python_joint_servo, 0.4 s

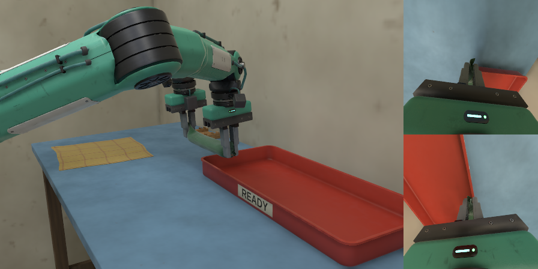R joints 116 34 -119 83 110 -77 -44, 687 -233 114, 8 0 -100, -99 6 -8, 11. L joints 100 10 -92 68 94 -91 -35, 692 -7 116, 8 1 -100, 99 -5 8, 10. Torso joints 476. Base. Camera 167 -1017 397, 47 85 -25, 87 -50 -3
right.servo_j([2.028, 0.598, -2.074, 1.451, 1.916, -1.339, -0.773])
right.gripper.move(0.011)
left.servo_j([1.737, 0.168, -1.606, 1.191, 1.647, -1.586, -0.603])
left.gripper.move(0.010)
torso.move(0.476)
base.move(0.000, 0.000, 0.000)

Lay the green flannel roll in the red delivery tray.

right.servo_j([2.003, 0.654, -2.099, 1.328, 1.867, -1.287, -0.918])
right.gripper.move(0.008)
left.servo_j([1.720, -0.073, -1.620, 0.839, 1.589, -1.526, -0.738])
left.gripper.move(0.008)
torso.move(0.478)
